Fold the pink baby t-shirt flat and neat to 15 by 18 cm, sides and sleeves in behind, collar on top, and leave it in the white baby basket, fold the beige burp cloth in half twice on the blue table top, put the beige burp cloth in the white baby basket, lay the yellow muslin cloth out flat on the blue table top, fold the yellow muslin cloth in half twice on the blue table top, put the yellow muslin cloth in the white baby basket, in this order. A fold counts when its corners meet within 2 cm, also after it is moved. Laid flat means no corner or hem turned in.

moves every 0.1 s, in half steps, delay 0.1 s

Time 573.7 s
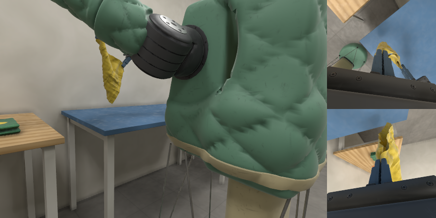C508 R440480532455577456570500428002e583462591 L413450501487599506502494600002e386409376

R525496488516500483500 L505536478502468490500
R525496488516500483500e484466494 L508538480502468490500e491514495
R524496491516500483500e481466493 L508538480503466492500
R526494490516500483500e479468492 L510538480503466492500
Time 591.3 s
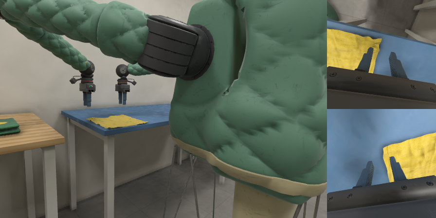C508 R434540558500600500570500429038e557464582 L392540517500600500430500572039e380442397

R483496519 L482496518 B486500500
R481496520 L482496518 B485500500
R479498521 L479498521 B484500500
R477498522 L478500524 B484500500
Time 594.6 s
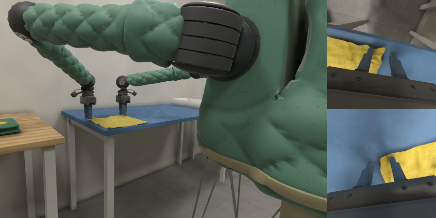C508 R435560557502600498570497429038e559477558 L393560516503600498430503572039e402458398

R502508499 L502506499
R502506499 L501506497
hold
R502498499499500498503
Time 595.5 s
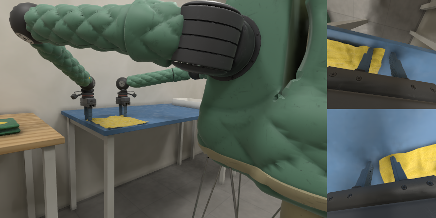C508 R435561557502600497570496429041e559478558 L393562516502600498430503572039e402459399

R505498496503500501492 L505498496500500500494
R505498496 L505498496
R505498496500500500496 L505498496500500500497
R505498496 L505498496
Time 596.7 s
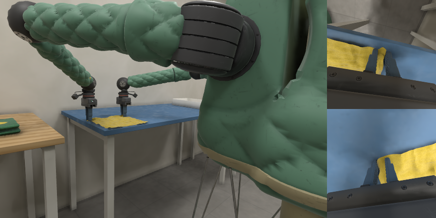C508 R437561555502600498570497429015e561478559 L395562514503600497430504571015e401458397

R505496496500500500496 L505496496500500500496
R504496494 L505496496
R505496496500500500497 L505496496500500500497
R505496496 L505496496
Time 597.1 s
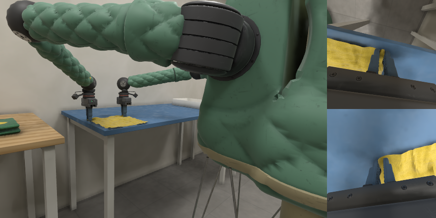C508 R438561554502600498570497429007e561478559 L396562514503600497430504571011e401458397

R506498495501500502500 L505494496503500501495
R506496495504500503495 L505494496504500505500
R505496496504500505500 L505494496504500505500
L504494498504500503500
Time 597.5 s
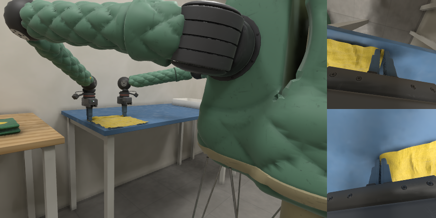C508 R439561553500600500570500429002e563477560 L397561513500600500430500572009e401457395

hold
hold
L501498497
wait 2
R505486496504500503500 L505484496502500504500
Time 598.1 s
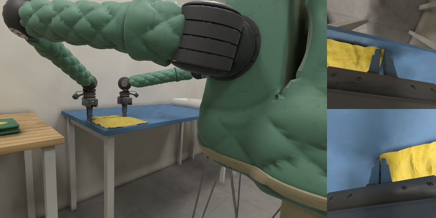C508 R439561553500600500570500429002e563477560 L396561513500600500430500572009e401457394

R508472494507500506500e500492500 L508472494505500506500
R511460490509500509500e508484503 L511460490509500509500
R514454487510500513500e513482505 L514454487512500512500
R516456483513500514500e520482506 L518454482513500514500
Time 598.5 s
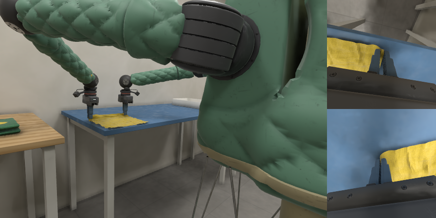C508 R440555552495600505570507429002e568472561 L398555512495600505430492571009e400450389

R520462482513500514500e520484506 L519460480513500514500
R523464478513500514500 L521464479515500513500
R528466475516500515500 L526466475516500515500
R529470473517500516500 L530470470516500515500
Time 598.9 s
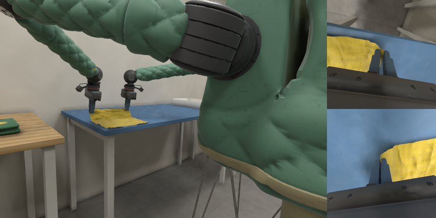C508 R445546547483597518568525431002e577466564 L403546506482597518432475569009e400442380

R530476470516500515500 L532476469516500515500
R532484469516500515500 L530484470514500515500e492506475
R530488470516500515500 L530488470513500514500e487524473
R530492470513500514500 L530492470515500513500e488520470
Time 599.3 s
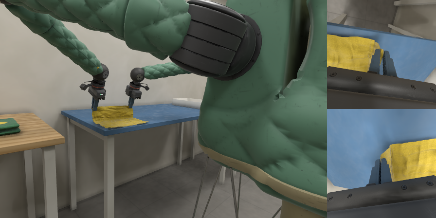C508 R451543542473592528565539434002e584463565 L409543501473592527436461566009e398440371

R531494467513500514500 L531494467516500515500e493514481
R534496468513500514500 L531494467513500514500e495510485
R534496468513500514500 L534494468512500512500
R532500469512500512500e507506501 L532500469512500512500
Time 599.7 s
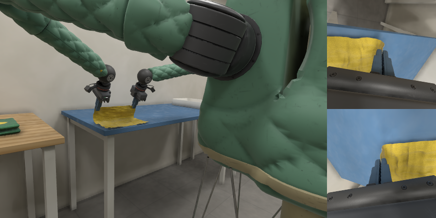C508 R458542535463585537560552439002e590464566 L415542494464585537440448561002e397441364

R530506470511500510500e503510501 L530506470510500511500
R529514473511500508500 L528514471509500509500
R529518473509500509500 L528518471509500509500
R528522471508500507500 L528522471509500509500e493530503
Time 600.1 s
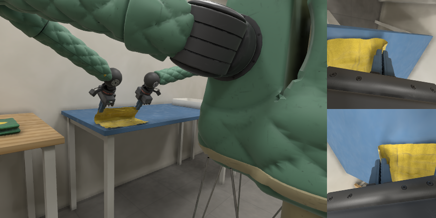C508 R464544529457579544555561444002e592466567 L422544488457579544445439557002e395445361

R527520474507500506500 L527520474508500507500e494526507
R525520477504500505500 L524520475504500505500e496524506
R525522477504500505500 L524522475502500504500e497526508
R523522478 L523522478502500504500e495526509
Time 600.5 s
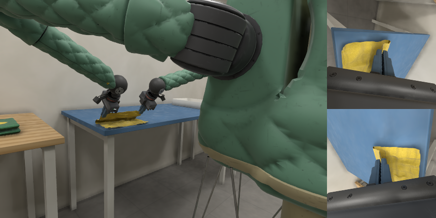C508 R470550523454575547553566446002e593471567 L427549482454575548448434554002e394450361

R521520479503502501500 L522520481504500503500e495524509
R516518483503502501500 L516518483e497520508
R513512490 L512512488
R506504495 L506502495
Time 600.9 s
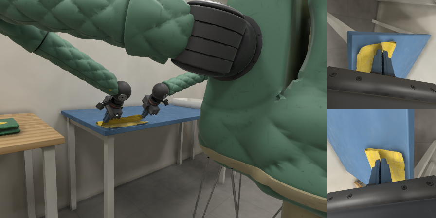C508 R474554519453573549551568448002e592474567 L431554478452573549449432552002e394453361

hold
hold
hold
R502496499501500502500
L502498499
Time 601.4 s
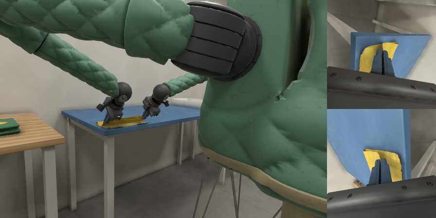C508 R474555519453573549551568448002e592474567 L431554478452573549449432552002e394453361

hold
hold
R504498498504500503500 L502500499504500505500
R505500497508500507500 L505504496508500507500
R507502497512500512500 L506506490512500512500e492550497
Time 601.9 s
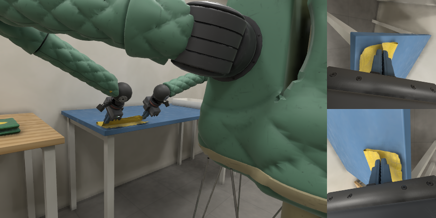C508 R474555519451571550550570449002e593475567 L432555478451571550450430551002e393455361

R509502496514500515500 L505506491514500515500e488570488
R509504496513500514500 L505508491512498512500e490558494
R508502498511500508500 L503506492511498508500
L503500496505500506500
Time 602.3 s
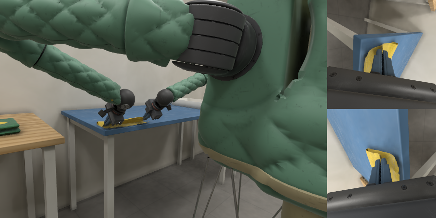C508 R476556518445562556543579456002e593479568 L432557476445562556456422544002e391466359

R504498498501500502500
hold
hold
R505498497 L504498494
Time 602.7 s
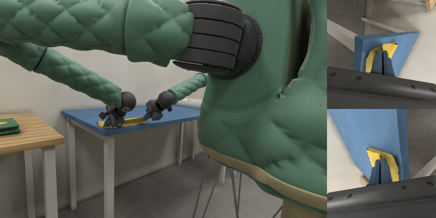C508 R476556518444560557542580457002e593479568 L433557476444560557458420543002e391466359

R506498495502500499510 L509496491500500500507
R505494497502500499508 L506494495
R501492502500500500514 L499492498500500500513
R499492503 L498492501
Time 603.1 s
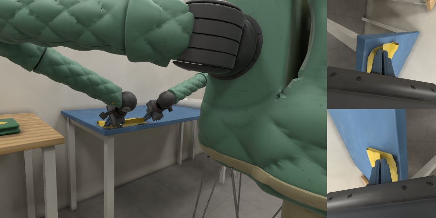C508 R477555518444560557542580457010e593479568 L433556475444560557458420543014e391466358

R499490503500502500512 L499492503500500500507
R499490503 L499490503
R500492500 L500490500
R507492492 L507492492
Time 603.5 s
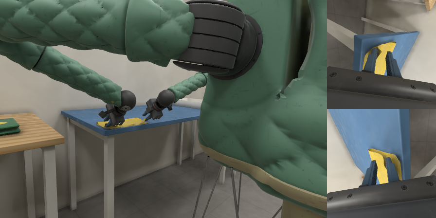C508 R476554519445560557542580457022e593478568 L433555476444560557458420543022e391465358

R516492483e498500501 L516492483
R524488475e498498501 L526488476
R526484472500500500504e500496500 L527484474501500502503
R519476480 L519474480
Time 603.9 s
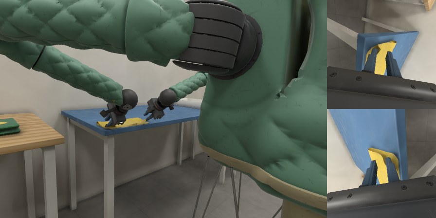C508 R480552515445560557542580457022e593477568 L436553472444560557458420543022e391465357

R509468491500500500508 L509464491500500500505
R505458496 L505460497e502472495
R504458498500500500503 L505462497499500498505
R503470501498498496500 L503474501496500495500
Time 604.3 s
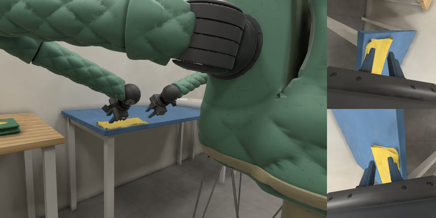C508 R482545513445560557542580457033e595473568 L438546470444560557458420543035e392460355

R499480507496496491500 L499490507491500491505
R497486517490494485500e521468501 L494496516484500485500
R497490521485490478503 L493500519477500480504
R496490524484488476500 L494500520475500476500e506468517
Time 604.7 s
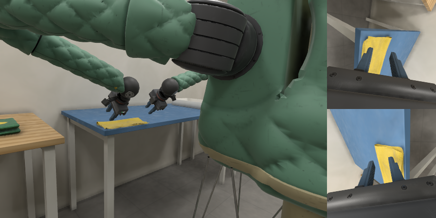C508 R481542515448568552551573454036e599467568 L437545473450570551451429550044e393455355

R496488524484488476500 L495496522475500474504e509466523
R496492524484490476500 L494498520475500476500e508474525
R497494526483488477500 L494498520475500476504e507480530
R496492524483488477500 L492498521475500474500
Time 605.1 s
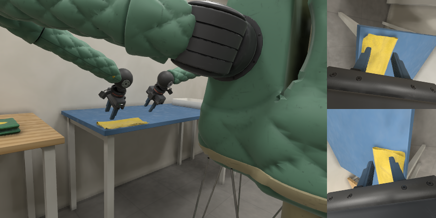C508 R480540521458582538567556452036e604460567 L436545477465586536440450562052e395448359

R496494524483488477503 L494500520475500474503
R495494522482486480500 L494498520475500476500
R496492524482486480504 L494498520475500476504
R496494524482486480500 L494500520475498476500
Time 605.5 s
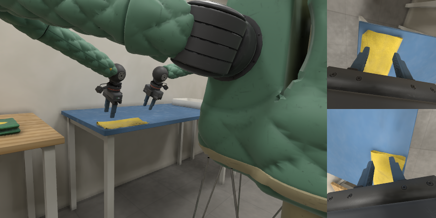C508 R478539528471594521581535453040e606457567 L434545483484597516432478570059e396447366

R495494522482486480500e486498498 L493498519475498476500e504512549
R497496517484490485500e484500499 L493498514482500480500e504512540
R498496510489492492500 L498498510487502486500
R499496503496496495500
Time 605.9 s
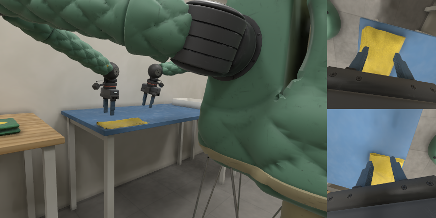C508 R477539532481598507588520457040e605456567 L432545487499600501430499572059e396448373

hold
R501496497 L501496497500498500500
hold
L499498498
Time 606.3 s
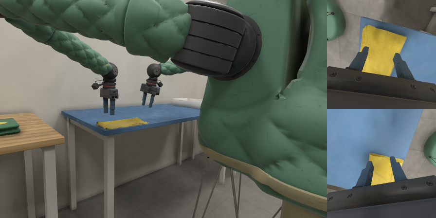C508 R477539532482598507588519457040e605456567 L433545487500600500430500571059e396448373

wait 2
R501498497
hold
L498498496
hold
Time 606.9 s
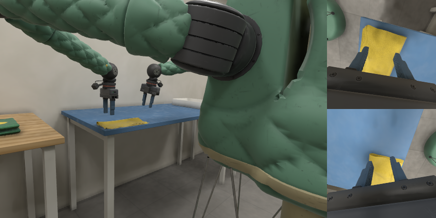C508 R477539532482598507588519457040e605456567 L432545487500600500430500571059e396448373

hold
L502496499
L499502498500500500504
L495510498
L489522496500500500510
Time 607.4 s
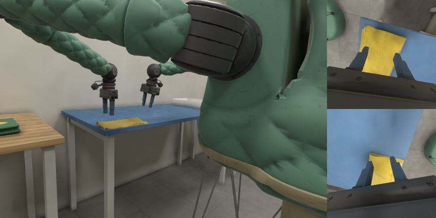C508 R477539532482598507588519457040e605456567 L431547487500600500430500571060e396449373

L487532495
L487536495500500500503
L489536496
L492528497
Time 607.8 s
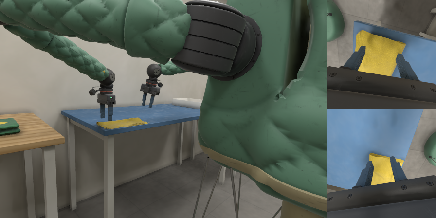C508 R477539532482598507588519457040e605456567 L428555487500600499430500571072e395454373

L496520497
L501516497
L502510499
L504504498
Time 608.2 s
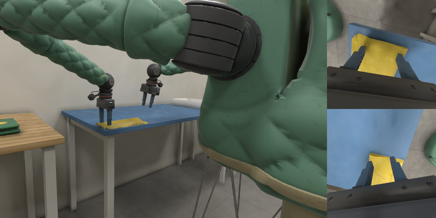C508 R477539532482598507588519457040e605456567 L428559486500600500430500571072e395456374

L506500495
L508498494e502500508
L510498493
L510496493
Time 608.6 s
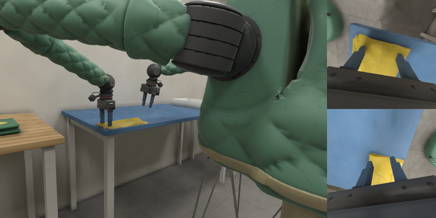C508 R477539532482598507588519457040e605457567 L429559486500600500430500571072e395455374

L509498491
L507498492
hold
hold
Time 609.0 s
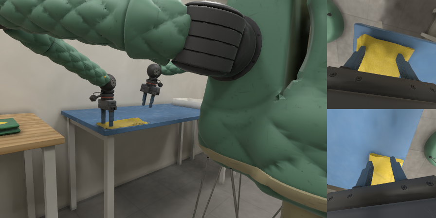C508 R477539532482598507588519457040e605457567 L431559485500600500430500571072e395455373

hold
R499510485497502495490
R499524470495506489471
R497540453494508483500
R498548441492510479461e424516494
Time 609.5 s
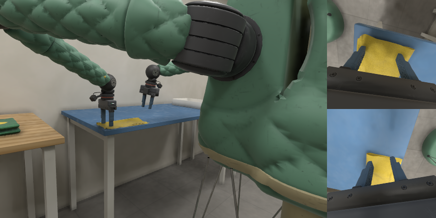C508 R477543528487599504588513454028e598458566 L431559485500600500430500571072e395455373

R499550443493508481500e429522494
R498546450496506487500e439522493
R499536465497504495500
R500528478 L502496499
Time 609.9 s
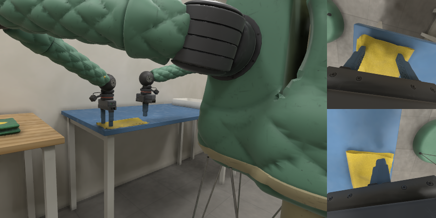C508 R476555516500600500586500449000e587461565 L431560485500600500430500571072e395455373

R502522486
R502520490
R502516495
R501512497
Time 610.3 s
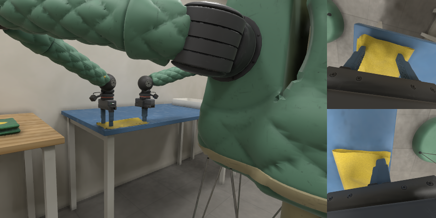C508 R476560514500600500586500449000e585464565 L431559485500600500430500571072e395455373

R502506499
hold
R502488499
R501476502500498500510
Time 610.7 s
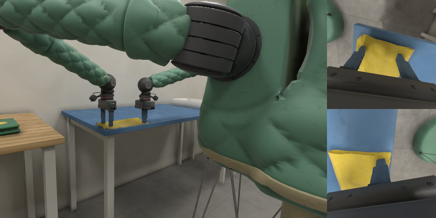C508 R476561514500600500586500449000e585464565 L431559485500600500430500571072e395455373

R500456518500486500500e504486500
R499440536500474500525e513478500
R492432548500468500500e513474498
R483432552500464500515
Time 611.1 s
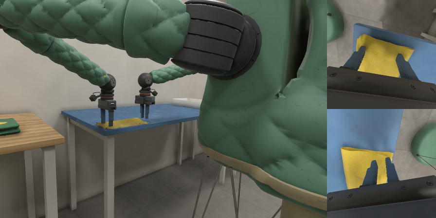C508 R476551519500600500592500461025e589459565 L431560485500600500430500571072e395455374

R477440549500464500500
R480462538500470500500
R488480521500482500500
R496490506
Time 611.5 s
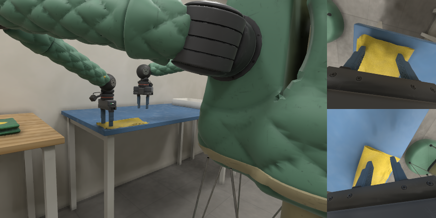C508 R471540529500600499599500485040e589456565 L431560485500600500430500571072e395455373

hold
hold
L502504499
L500510500
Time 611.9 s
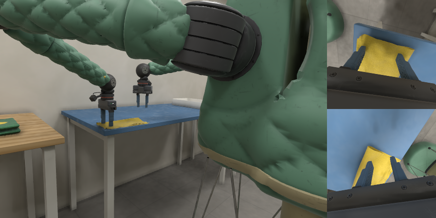C508 R471540529500600500599500485040e589456565 L431560485500600500430500571072e395455374

L500508500
L500502500
L498500496
L497500493
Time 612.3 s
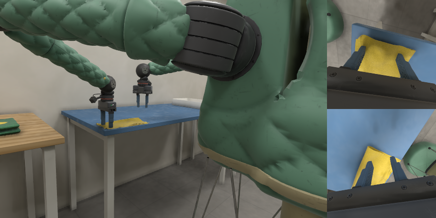C508 R471540529500600500599500485040e589456565 L430561485500600500430500571072e395456374

L492500488
L489500485
L485500483
L485500483
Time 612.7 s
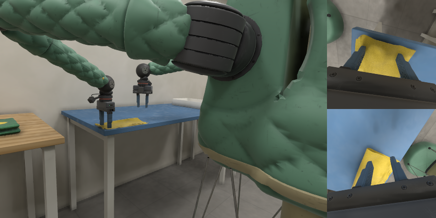C508 R471540529500600500599500485040e589456565 L428561483500600500430500571072e394457371

L484500481
L484500481
L485500483
L489500485
